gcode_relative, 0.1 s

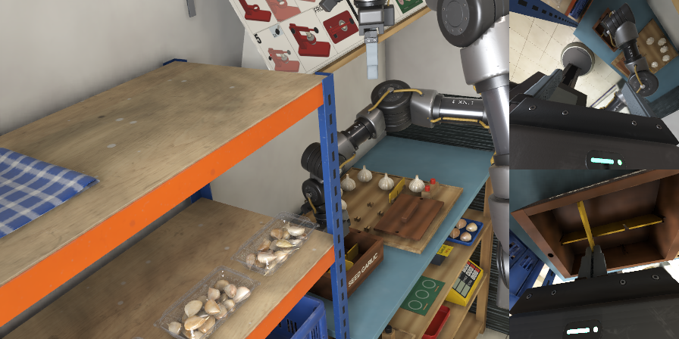R 541 -64 925, -17 3 -98, -18 -98 0, 2. L 426 -43 1463, 0 0 -100, 34 -94 0, 110. Base. Camera 53 1015 1811, 49 -75 -45, -86 -49 -12

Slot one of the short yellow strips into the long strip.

T1 G91 G1 X0.1 Y-0.1 Z-8.2 A0.0 B0.0 C0.0 S0.0
